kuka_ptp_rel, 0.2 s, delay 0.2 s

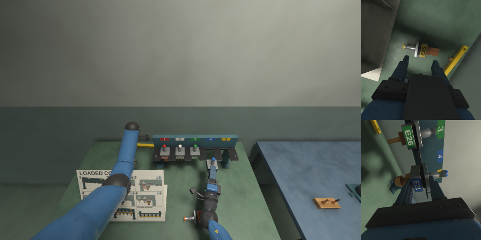R joints -26 -20 100 -103 -40 -164, 494 -171 190, 97 -22 0, 0 0 100, 42. L joints 4 38 56 -13 -96 98, 639 308 139, -5 22 -97, 97 23 0, 61. Torso joints 833. Base. Head 0 42. Camera 116 -1 905, 74 0 -67, 0 -100 0

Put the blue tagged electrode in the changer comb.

R: PTP_REL {A1 1.78, A2 2.93, A3 -2.33, A4 -0.05, A5 1.86, A6 -0.31}
R: GRIP(31.8)
L: PTP_REL {A1 0.01, A2 0.15, A3 -0.34, A4 0.01, A5 0.16, A6 0.03}
